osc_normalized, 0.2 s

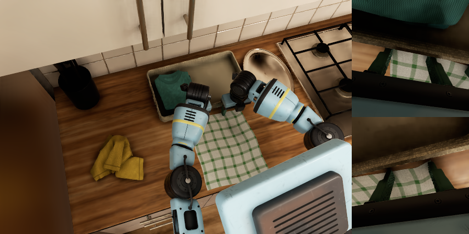R 667 -97 923, 0 0 -100, -1 -100 0, 64. L 675 67 923, -1 0 -100, 0 -100 0, 64. Base. Camera 253 279 1944, 40 -13 -91, -29 -96 1

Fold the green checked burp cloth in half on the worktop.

[-0.001, 0.001, -0.018, 0.000, 0.000, 0.000, -0.17, -0.001, 0.000, -0.018, 0.000, 0.000, 0.000, -0.16, 0.000, 0.000, 0.000]
